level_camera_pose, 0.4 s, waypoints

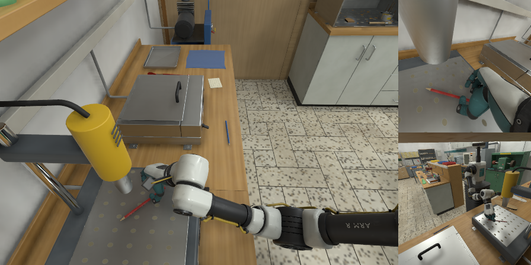R -168 599 322, -36 91 -22, -58 -3 81, 13, tips 18 27 107, 17 66 108, 7 44 69, -10 41 60, -22 40 55. Camera 718, -2 72 69, 100 2 0
R458650331464591478442497581013t500500500i500500500m500500500r500500500l500500500

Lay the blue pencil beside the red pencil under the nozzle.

R469645347451587509478478595013i499501500m500499505r500498504l501500504
